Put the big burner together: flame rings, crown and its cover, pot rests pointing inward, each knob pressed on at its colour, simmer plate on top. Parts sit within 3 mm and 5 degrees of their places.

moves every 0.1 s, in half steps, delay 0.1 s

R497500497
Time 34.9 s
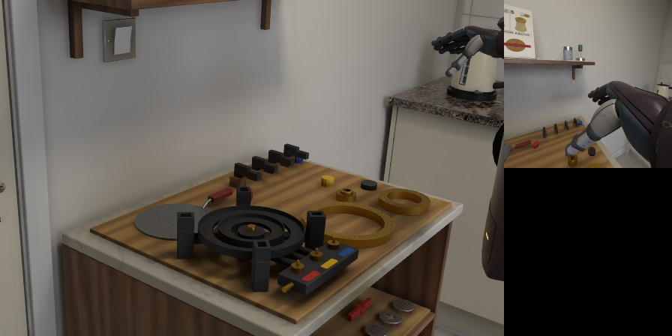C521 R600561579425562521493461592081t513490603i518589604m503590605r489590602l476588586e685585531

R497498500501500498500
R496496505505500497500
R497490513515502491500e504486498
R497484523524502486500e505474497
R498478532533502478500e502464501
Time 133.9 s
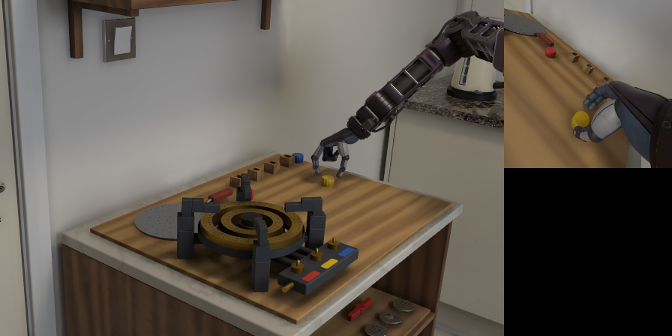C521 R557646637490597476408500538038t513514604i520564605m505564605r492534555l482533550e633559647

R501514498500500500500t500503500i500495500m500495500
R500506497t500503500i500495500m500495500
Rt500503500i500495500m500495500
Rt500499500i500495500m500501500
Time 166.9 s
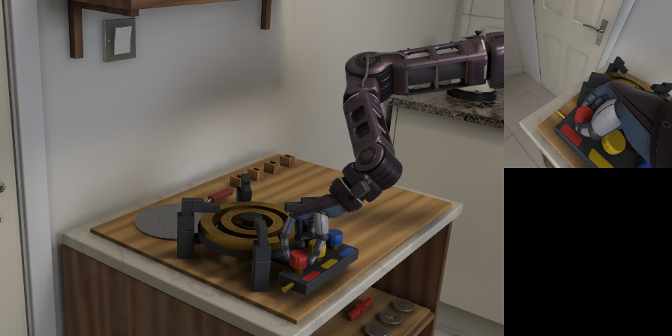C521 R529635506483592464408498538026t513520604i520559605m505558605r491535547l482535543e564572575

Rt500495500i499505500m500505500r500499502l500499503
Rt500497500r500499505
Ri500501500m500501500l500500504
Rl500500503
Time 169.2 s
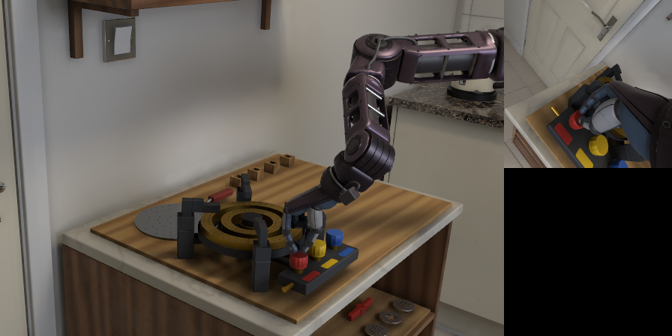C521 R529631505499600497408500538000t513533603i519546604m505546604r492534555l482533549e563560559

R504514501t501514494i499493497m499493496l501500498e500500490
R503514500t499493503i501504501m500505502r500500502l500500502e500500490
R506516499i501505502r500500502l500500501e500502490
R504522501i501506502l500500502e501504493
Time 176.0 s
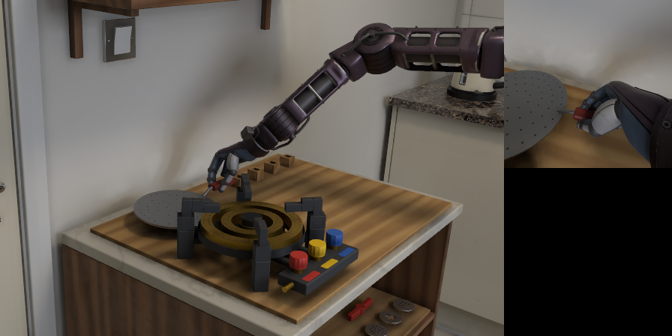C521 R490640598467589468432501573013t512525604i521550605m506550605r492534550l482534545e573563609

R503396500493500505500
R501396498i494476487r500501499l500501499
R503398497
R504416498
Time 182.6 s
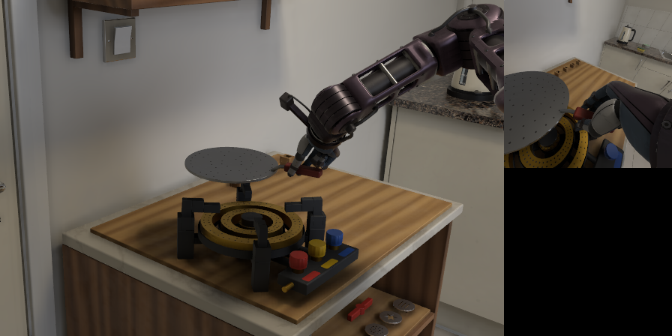C521 R528608537455587521545502589012t512525604i519550606m504549605r492536547l482535543e594540521

R519510444502516501500e433450475
R523518436502520501500e420456469
R523524439500520503500e421468467
R519524451500516503500e436490474
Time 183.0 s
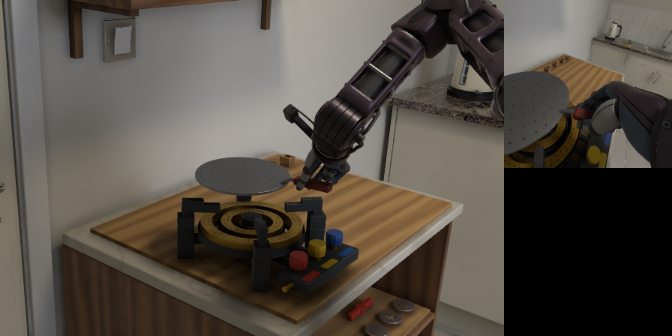C521 R531610528458587525554502584012t512525604i519550606m504549605r492536547l482535543e582530516

R511516470500510503500e458494482
R506508487500506503500e474494487
Re483496492
hold
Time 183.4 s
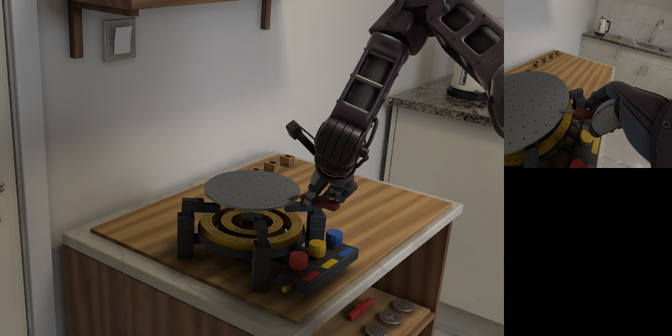C521 R534615519461587529563503578012t512525604i519550606m504549605r492536547l482535543e572527512

hold
R503496497503500503500
R501498498
R502506501500502503500e494502498
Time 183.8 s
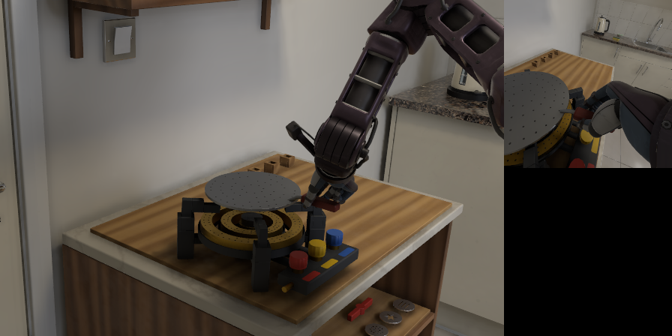C521 R534615519461587529563503577012t512525604i519550606m504549605r492536547l482535543e571527511

R503516503499504504500e490504497
R503522503499504504500m500482489e486510499
R502520501e486512499
R500518500500502503500e484510497
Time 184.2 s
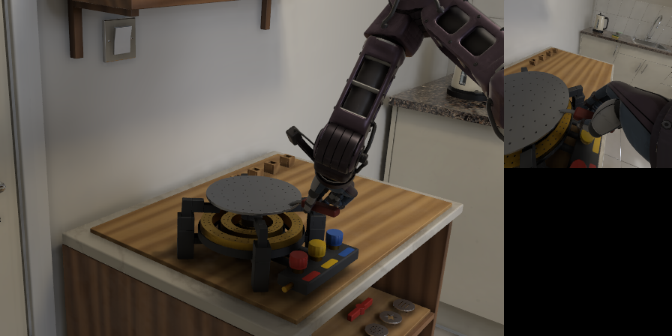C521 R535619520461587529565504576012t512525604i519550606m504549605r492536547l482535543e569528511

R501516498500502500500t503535482i497480491m500486492e484506495
Rt500513496i499493498m500495498
R501500496t500499500i500501500m501501500
Rt500497500i501503500m502504500
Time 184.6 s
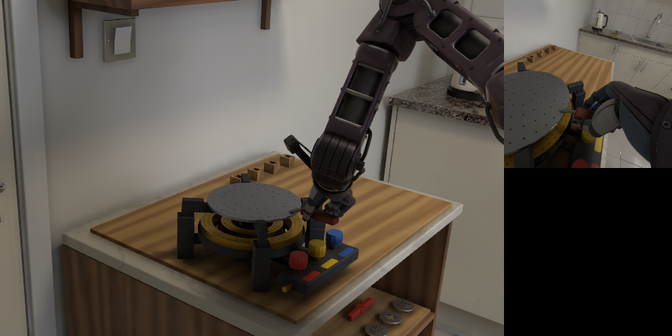C521 R535622521461588529566504575012t512525604i519551606m502548605r492537547l482535543e566529510

Rt500495500i500504500m501505500
Rt500488499i500514499m501515499r500498504l501498502
Rt501491500i500511499m502515499r500499503l500499503
Rt501495500m501509499r500498506l500499505
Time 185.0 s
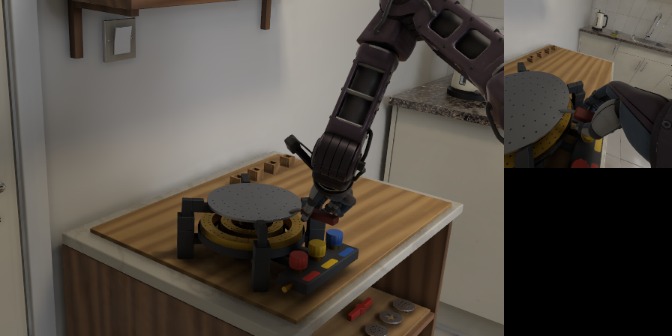C521 R535622520461587529566504575026t512518604i519557606m504556606r492536548l482535543e566529510

Rm501501500r500500504l500499505
Rt500501500l501498506
R500500500498500499500r500500502l501499506
R500498500490498490500t500501500i500499500l500500505e493478487
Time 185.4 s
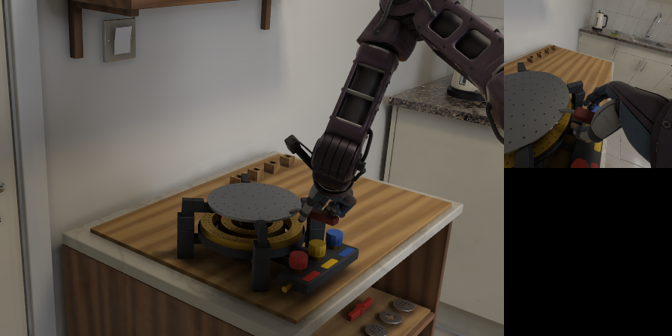C521 R535622520461587529566504575039t513513604i520565605m505565605r492534553l482533548e566529510

R497494500482498481500e484462475
R496492499487498484500r500499501l500500501
R497494497493500492500l501499498
hold
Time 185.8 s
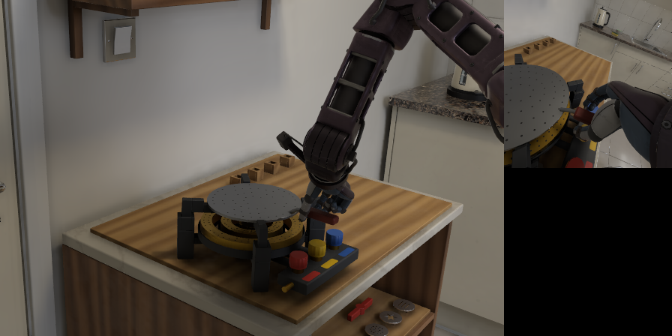C521 R535621520469593521565504576037t513514604i519564605m505564605r492534555l482532554e564524507

Rl500500498
Rl500500499
hold
R501496498l500501499
R501480498
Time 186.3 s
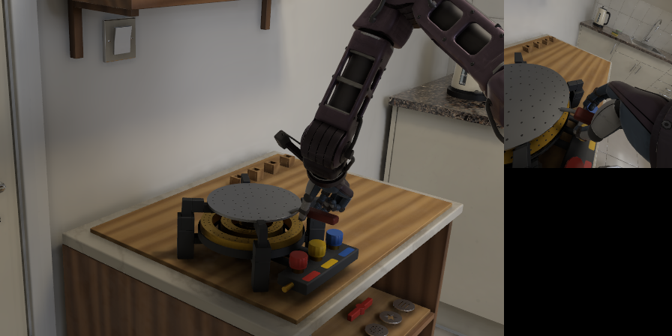C521 R534621521470593520565505575037t513514604i519564605m505564605r492533555l482532551e564524507

R500462500
R501454511502500501500
R499456530504500501500
R496466563506500502500e521478496
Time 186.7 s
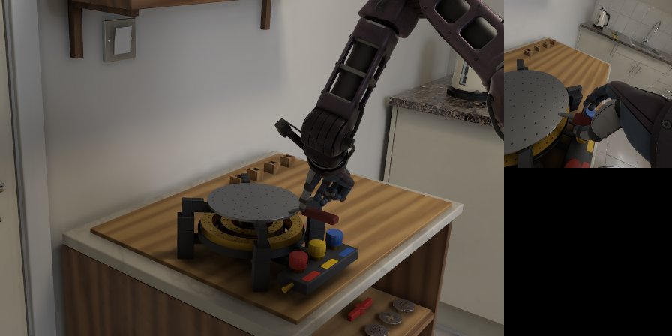C521 R534615521470593521565505576037t513514604i519564605m505564605r492533555l482533551e567519505

R492478593506500502500e519490502
R488494614507500503500
R489508616509500502500
R491520613507500501500
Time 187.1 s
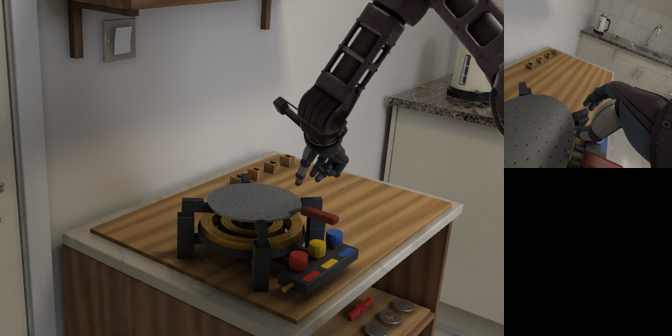C521 R533611538468592524565503576037t513514604i519564605m505564605r492533555l482533551e571517506

R494526600506500499500
R494528575504500501500
R495528547
R500536523
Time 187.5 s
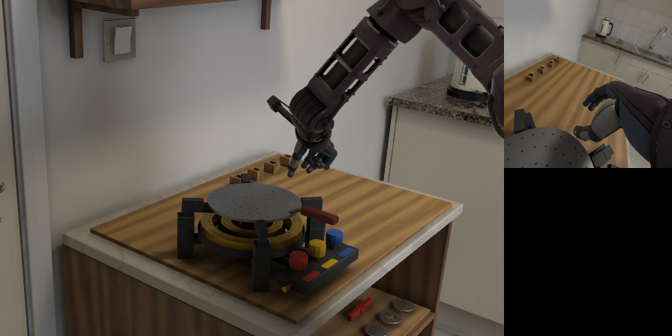C521 R531615559468591527565500576037t513514604i519564605m505564605r492533555l482533551e571526511

R499542507
R497538497
R495526493
R492512491
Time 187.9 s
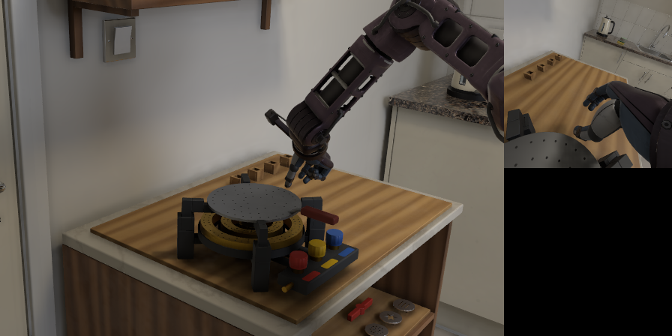C521 R530623562468591527565500576037t513514604i519564605m505564605r492533555l482533551e571534514

R492504491
R493500492
hold
hold
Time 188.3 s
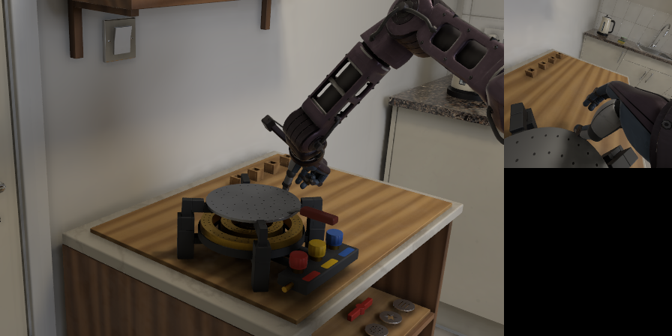C521 R529625561468591528565500576035t513516604i519564605m505564605r492533555l482533551e570536515

R500496497
R503482500t499497500
R505466504t499497501
R506454502t499499500
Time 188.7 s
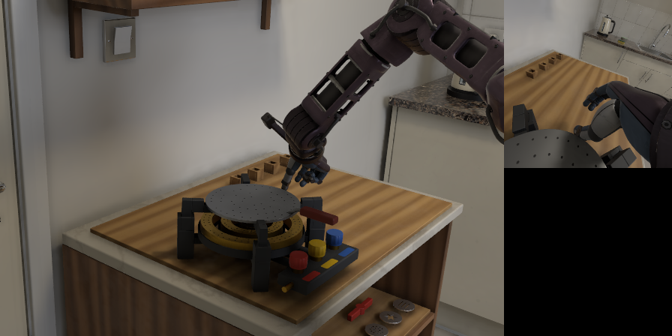C521 R529623561468591528565500576037t513514604i519564605m505564605r492533555l482533551e570535514

R503452500t500501500
R501466498
hold
hold
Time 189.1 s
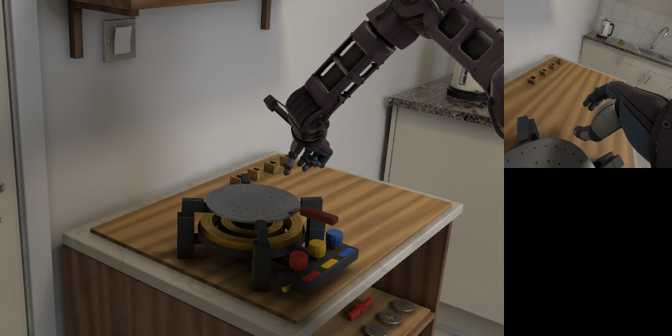C521 R529615562468590528565500576037t512514604i519564605m505564605r492533555l482533551e572528512

hold
hold
R496488479500504500500
R488478457499508502500e488480486
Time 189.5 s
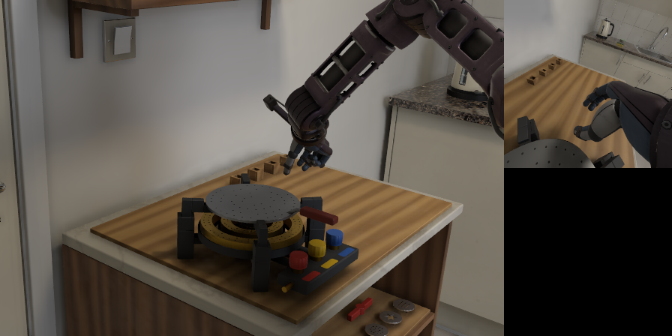C521 R529615562468591528566500576037t512514604i519564605m505564605r492533555l482533551e572528512

R479476430496514505500e484476482
R473482409495518506500e478482482
R468490393494520508500e471488482
R465498387491522508500e465496480
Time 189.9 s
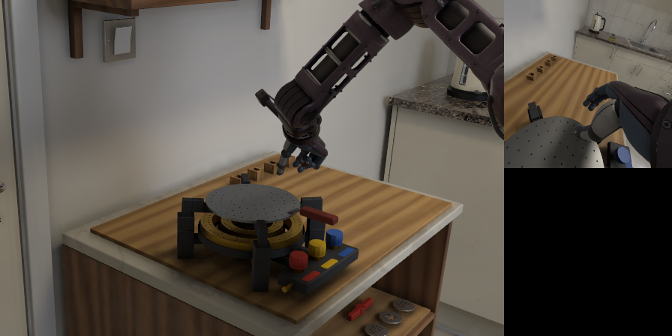C521 R526611550468590529572504570037t512514604i519564605m505564605r492533555l482533551e569524509

R465504384491522508500e454498474
R465512384492522509500e437492457
R468518393494520508500e434496452
R471526402494518508500e440506457
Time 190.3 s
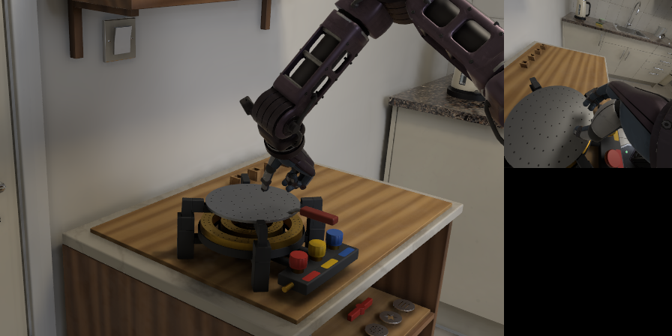C521 R518612525467589530582512556037t512514604i519564605m505564605r492533555l482533551e559522503

R478526426495514506500e456514472
R486526453496510505500
R496532476
R499538489
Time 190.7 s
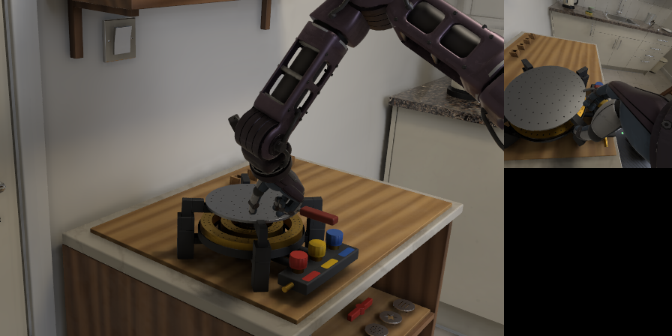C521 R514618511466589530586516548037t512514604i519564605m505564605r492533555l482533551e549524496

R500536497
R497528503
R501514508
R502504510
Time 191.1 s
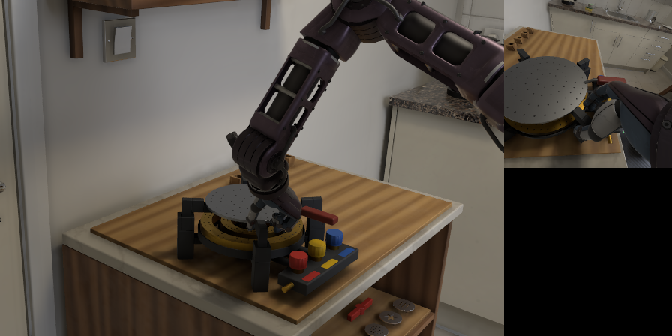C521 R513625512466589530586516548037t512514604i519564605m505564605r492533555l482533551e545529495

hold
R502498501
hold
R501496498i501501501
R502482494
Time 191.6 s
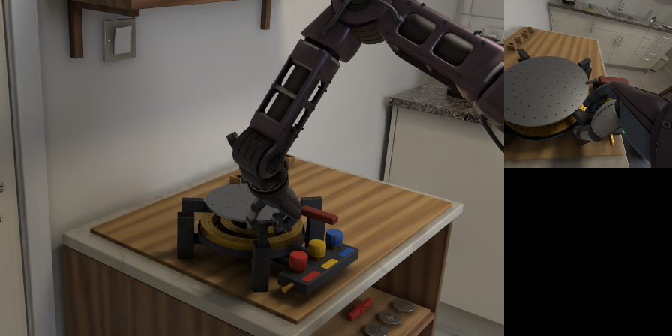C521 R513625513466589530586517548037t512514604i519563605m505564605r492533555l482533551e546529495

R503466493
R503454493i501501500
R504452495i500500499
R503468497
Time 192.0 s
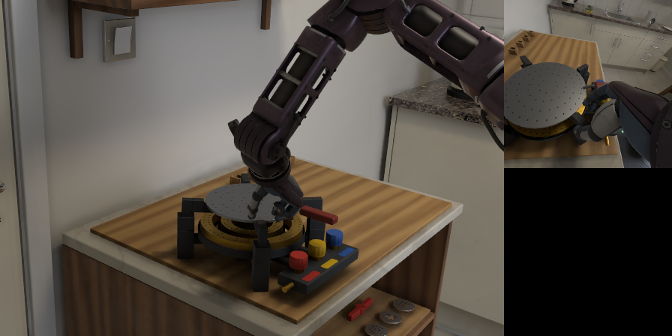C521 R514619512466589530586517548037t512514604i520564606m505564605r492533555l482533551e548525496

R501486498
hold
hold
hold
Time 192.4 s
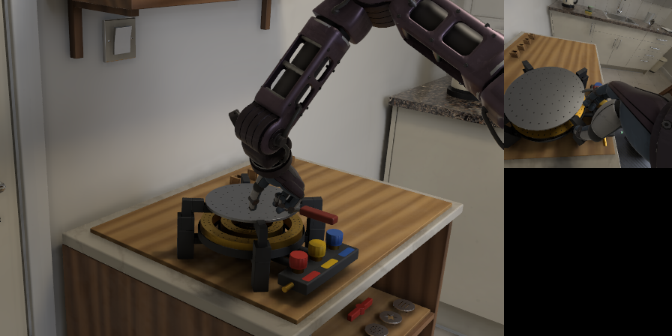C521 R514615512466589530586517548037t512514604i520564605m505564605r492533555l482533551e550523496

R501480498
R501462498
R503448497
R504444495t500494500i500506500m500506500
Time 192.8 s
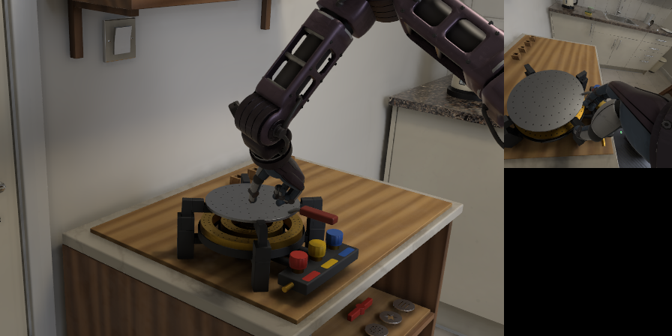C521 R514611512466589530586517548037t512514604i520564605m505564605r492533555l482533551e551521496

R514438488504502495500t500492500i500508500m500508500
R525434479507500488500e514450470
R540430463508500483500e512438450
R549432455509500482500
